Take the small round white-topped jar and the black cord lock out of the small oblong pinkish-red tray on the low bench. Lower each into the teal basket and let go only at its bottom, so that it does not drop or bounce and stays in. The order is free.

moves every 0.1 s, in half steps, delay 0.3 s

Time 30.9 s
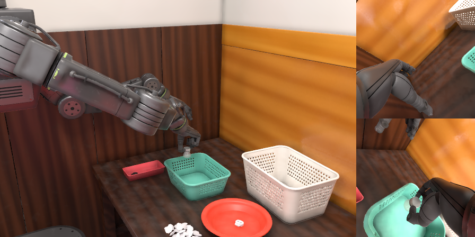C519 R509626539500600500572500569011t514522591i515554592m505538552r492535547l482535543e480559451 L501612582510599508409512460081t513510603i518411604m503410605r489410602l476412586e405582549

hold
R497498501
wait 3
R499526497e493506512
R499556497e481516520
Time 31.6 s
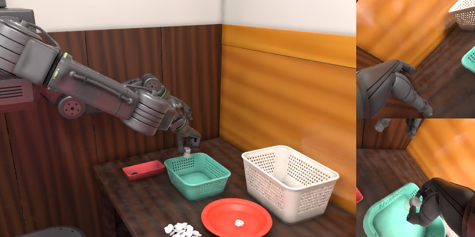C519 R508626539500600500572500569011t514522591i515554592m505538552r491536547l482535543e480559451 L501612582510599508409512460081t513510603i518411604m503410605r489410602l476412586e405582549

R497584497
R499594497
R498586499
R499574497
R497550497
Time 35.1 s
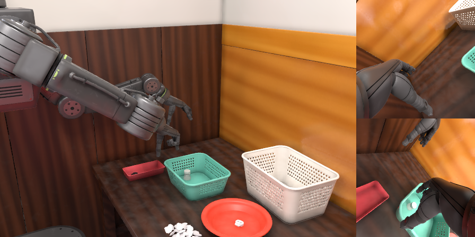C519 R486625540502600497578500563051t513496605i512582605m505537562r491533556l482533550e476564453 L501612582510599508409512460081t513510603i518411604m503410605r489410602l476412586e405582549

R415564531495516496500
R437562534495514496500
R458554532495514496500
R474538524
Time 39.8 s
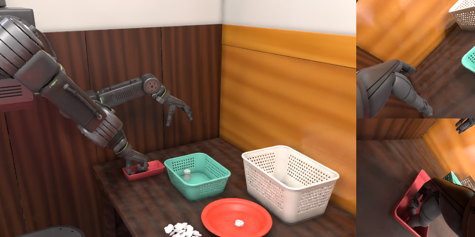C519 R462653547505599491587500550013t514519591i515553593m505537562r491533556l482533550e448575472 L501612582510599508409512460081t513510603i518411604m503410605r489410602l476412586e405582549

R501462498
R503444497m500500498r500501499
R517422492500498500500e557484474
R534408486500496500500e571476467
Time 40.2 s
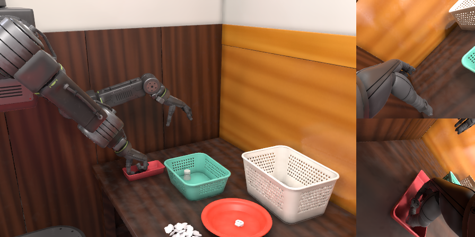C519 R462651547505599491587500550013t514519591i515553592m505537560r491534554l482533548e449575471 L501612583510599508409512460081t513510603i518411604m503410605r489410602l476412586e405582549

R559408475500492500500e583470455
R580416467500488500500e582466446
R595430461500486500500e580464441
R606442456500486500500
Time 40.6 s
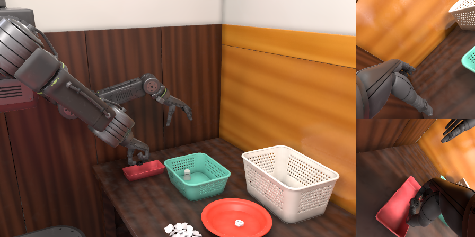C519 R466638546506599491586500552013t514519591i515553592m505537559r492534553l482534548e460572466 L501612582510599508409512460081t513510603i518411604m503410605r489410602l476412586e405582549

R611456454500486500500
R615464451500486500500
R616474452500486500500
R616482452500486500500
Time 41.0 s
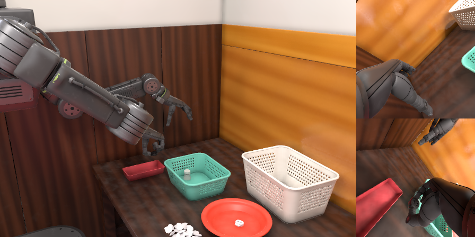C519 R483628539506599491581500558013t514519591i515553592m505537559r492534553l482534548e472567456 L501612582510599508409512460081t513510603i518411604m503410605r489410602l476412586e405582549

R614494453500488500500e535468459
R604506456500488500500
R582522466500488500500
R554534475500490500500
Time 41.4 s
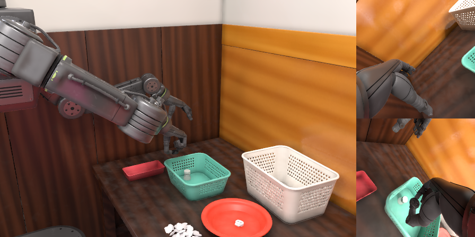C519 R502625532507599492576500565013t514519591i515553592m505537559r492534553l482534548e480562446 L501612582510599508409512460081t513510603i518411604m503410605r489410602l476412586e405582549

R528530486
hold
hold
hold
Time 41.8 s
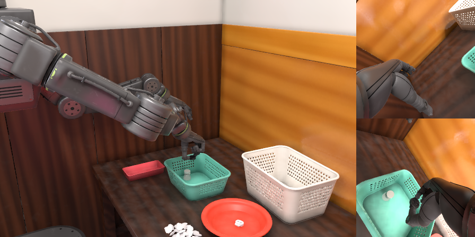C519 R514629527507599492572501569013t514519591i515553592m505537559r492534553l482534548e481560444 L501612582510599508409512460081t513510603i518411604m503410605r489410602l476412586e405582549

hold
R498518499
R500540500
R498566499
R498578499
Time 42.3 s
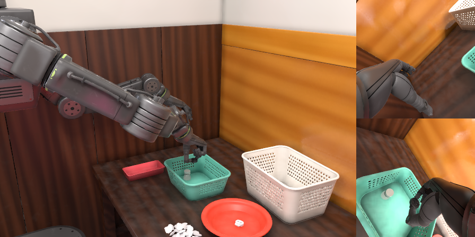C519 R514630527507599492572500569013t514519591i515553592m505537559r492534553l482534548e481561444 L501612582510599508409512460081t513510603i518411604m503410605r489410602l476412586e405582549

R498580499
R499576497
R499564497
R499552497
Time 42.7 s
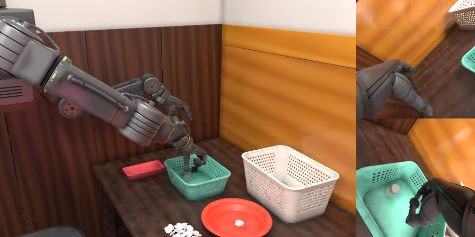C519 R514642527507599492572501569013t514519591i515553592m505537559r492534553l482534548e476565449 L501612582510599508409512460081t513510603i518411604m503410605r489410602l476412586e405582549

R498534499
R498520499
R498510499
R498504499
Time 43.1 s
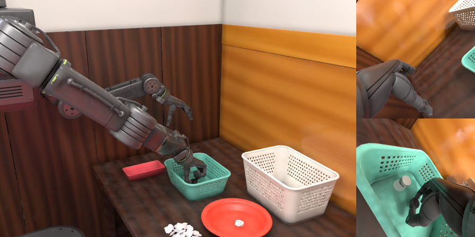C519 R514652527507599492572501569013t514519591i515553592m505537559r492534553l482534548e471569454 L501612582510599508409512460081t513510603i518411604m503410605r489410602l476412586e405582549

hold
hold
hold
R499496497
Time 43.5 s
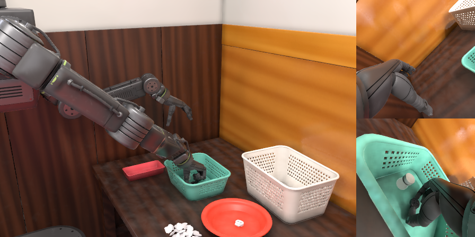C519 R514653527507599492572500569013t514519590i515553592m505537559r492534553l482534548e470569455 L501612582510599508409512460081t513510603i518411604m503410605r489410602l476412586e405582549

Ri500499500
Rt500499500i500501500
Rt500498500i500502500
Rt500497500i500503500
Rt499495500i499508500m500500501r500500501l500500501
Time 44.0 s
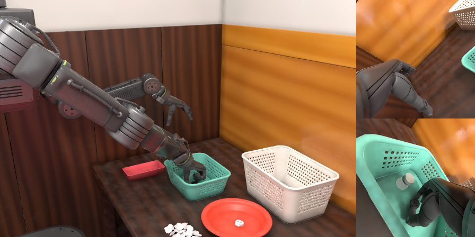C519 R514653527507599492572500569014t514519590i515553592m505537559r492534553l482534548e470569455 L501612582510599508409512460081t513510603i518411604m503410605r489410602l476412586e405582549

Rt499495500i499509499m500500502
Rt500498500m500500502r500500501
Rt500501500m500500502r500500501l500500501
R498488499t500497500i499506500
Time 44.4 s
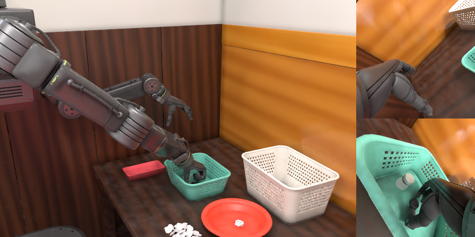C519 R514653527507599492572500569023t513514590i514561592m505537560r492534554l482534549e470569455 L501612582510599508409512460081t513510603i518411604m503410605r489410602l476412586e405582549

R498470499t499491505i499511506e519486486
R500448500t499487510i499515512l500499501e530476471
R500426500t500486513i500516512e540470463
R498410499t500485507i501513505e542466457
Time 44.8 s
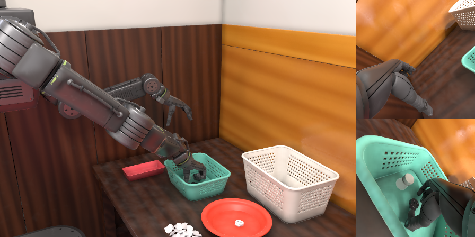C519 R514652527507599492572500569030t513510592i513569593m505537562r492534555l482534549e471569454 L501612582510599508409512460081t513510603i518411604m503410605r489410602l476412586e405582549

R497396497t501490502e544462454
R484398482t500495500e540464443
R465414461502502501500t500497499e532474427
R445438440504504502500
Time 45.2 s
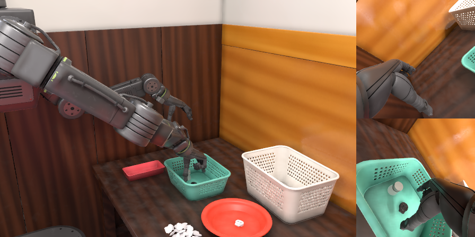C519 R514639527507599492572500569057t513492604i513586605m505537562r492534555l482533550e478564447 L501612582510599508409512460081t513510603i518411604m503410605r489410602l476412586e405582549

R433464423506508502500
R425484416506510502500
R423500410507510505500
R422512412507510505500t500500501e483514412
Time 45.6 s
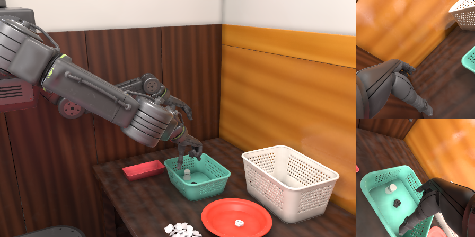C519 R507627519507600494574499568060t513489603i513585605m505537562r492534555l482533550e483561433 L501612582510599508409512460081t513510603i518411604m503410605r489410602l476412586e405582549

R424522413507510505500e479514417
R432538421506510502500e474518430
R444556432506510502500
R464568452505510504500
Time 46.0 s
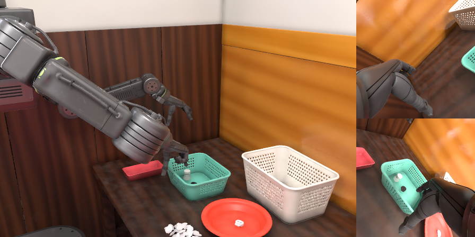C519 R495627505505600498577498563059t513489603i513585605m505537562r492534555l482533550e480563418 L501612582510599508409512460081t513510603i518411604m503410605r489410602l476412586e405582549

R487570475505508504500
R509558495
R522538509
R528520516502502501500
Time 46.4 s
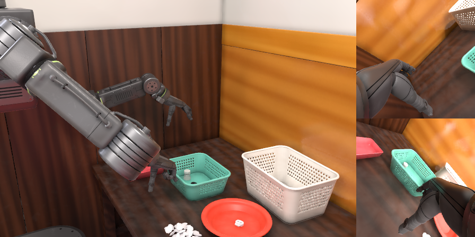C519 R488637496503600500581498559059t513489603i513585605m505537562r492534555l482533550e475567411 L501612582510599508409512460081t513510603i518411604m503410605r489410602l476412586e405582549

R528508521
R530502526
R533498536e511496540
R540498548e515494552
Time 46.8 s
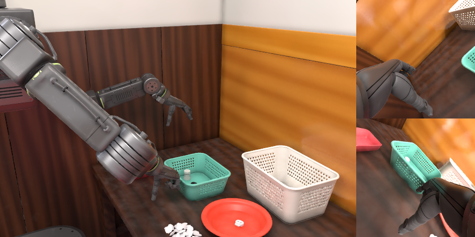C519 R492643498502600501582498557059t513489603i513585605m505537562r492534555l482533550e474569414 L501612582510599508409512460081t513510603i518411604m503410605r489410602l476412586e405582549

R551498559
R558498568
R562496573
R565496576i500504498
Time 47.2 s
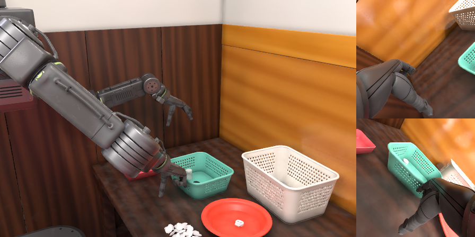C519 R498643505502600501582498557059t513489603i513585605m505537562r492534555l482533550e476569421 L501612582510599508409512460081t513510603i518411604m503410605r489410602l476412586e405582549

R565496576
R564496578
R563496575
R559498571
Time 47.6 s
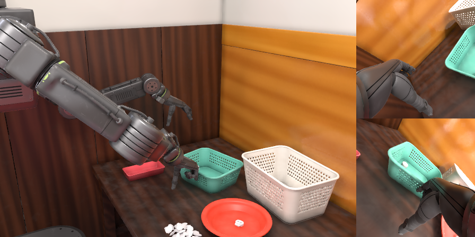C519 R509643518501600501582498558059t513489603i513585605m505537562r492534555l482533550e477568435 L501612582510599508409512460081t513510603i518411604m503410605r489410602l476412586e405582549

R552498562
R541498550
R534496538
R522496525
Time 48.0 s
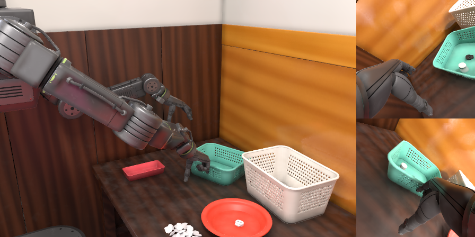C519 R519643530501600501582498557059t513489603i513585605m505537562r492534555l482533550e475566452 L501612582510599508409512460081t513510603i518411604m503410605r489410602l476412586e405582549

hold
hold
R500498500
hold
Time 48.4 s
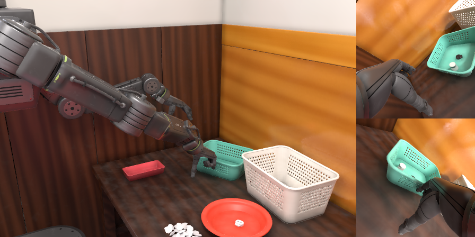C519 R524643535502600501582498557059t513489603i513585605m505537562r492534555l482533550e471563463 L501612582510599508409512460081t513510603i518411604m503410605r489410602l476412586e405582549

hold
hold
hold
hold
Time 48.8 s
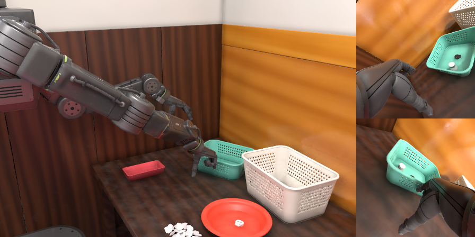C519 R524643535502600502582497557060t513489603i513586605m505537562r492534555l482533550e470563464 L501612582510599508409512460081t513510603i518411604m503410605r489410602l476412586e405582549

R497498497
hold
hold
hold
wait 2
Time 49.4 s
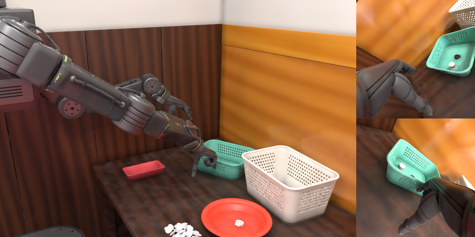C519 R524643535502600501582497557060t513489603i513587605m505537562r492534555l482533550e470563464 L501612582510599508409512460081t513510603i518411604m503410605r489410602l476412586e405582549

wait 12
R495496496
R486488487e521498467
R473478477
R461456470
R456434466500500500500
R459408469
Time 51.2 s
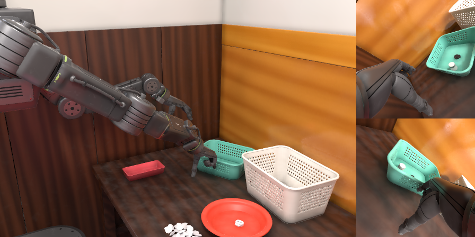C519 R523642535502600502582497557060t513489603i513587604m505537562r492534555l482533550e473563459 L501612582510599508409512460081t513510603i518411604m503410605r489410602l476412586e405582549

R466394472e544464428
R476396481
R484412487
R490442493
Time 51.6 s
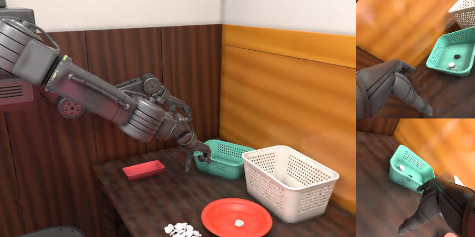C519 R516631529503600502582497557060t513489603i513587604m505537562r492534555l482533550e481561444 L501612582510599508409512460081t513510603i518411604m503410605r489410602l476412586e405582549

hold
hold
R498496499
hold
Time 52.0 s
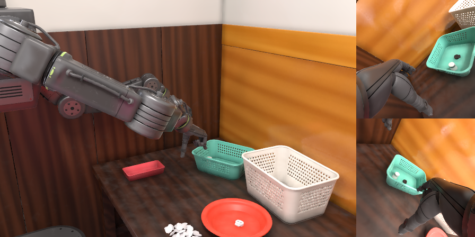C519 R514618527503600502582497557061t513489603i513588604m505537562r492534555l482533550e484556440 L501612582510599508409512460081t513510603i518411604m503410605r489410602l476412586e405582549

hold
hold
hold
hold
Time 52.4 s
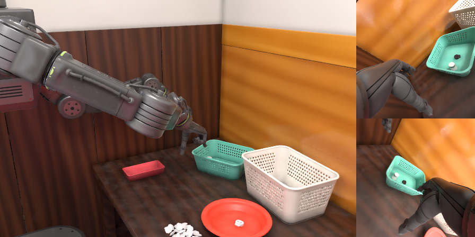C519 R514618527502600501582497557061t513489603i513588604m505537562r492534555l482533550e485556439 L501612582510599508409512460081t513510603i518411604m503410605r489410602l476412586e405582549

hold
hold
hold
hold
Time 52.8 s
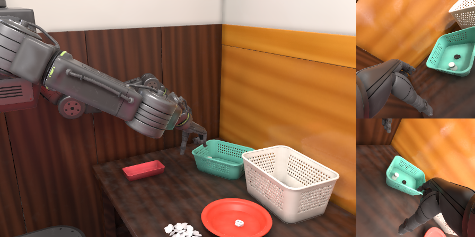C519 R514618527502600501582497557061t513489603i513588604m505537562r492534555l482533550e485556439 L501612582510599508409512460081t513510603i518411604m503410605r489410602l476412586e405582549

hold
